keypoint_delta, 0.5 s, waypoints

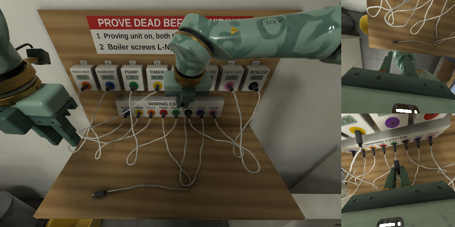R 37 257 366, -3 92 40, 100 1 6, 12. L -214 224 195, 3 99 13, 100 -2 -9, 30. Base. Head 0 39. Camera 591, 0 63 78, 100 0 0

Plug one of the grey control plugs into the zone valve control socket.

R501495555518500505493499501 L500500500 B500500500 E501500
